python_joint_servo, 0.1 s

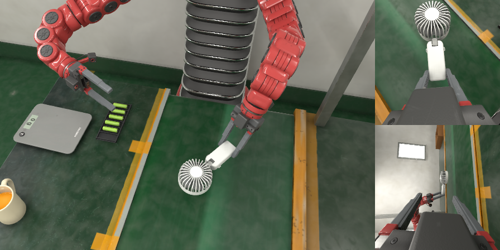R joints 9 18 19 3 96 -37 -19, 654 -225 955, 41 90 -15, -9 -12 -99, 80. L joints -14 11 21 19 53 -31 -24, 680 135 852, 33 -30 -89, -55 -83 7, 41. Torso joints 723. Camera 1211 127 1652, -59 -13 -80, -21 98 0
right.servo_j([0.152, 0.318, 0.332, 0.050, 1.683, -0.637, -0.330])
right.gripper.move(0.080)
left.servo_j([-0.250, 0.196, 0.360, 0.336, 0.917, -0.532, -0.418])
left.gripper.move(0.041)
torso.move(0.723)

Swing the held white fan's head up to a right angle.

left.servo_j([-0.250, 0.226, 0.330, 0.317, 0.933, -0.559, -0.622])
left.gripper.move(0.031)
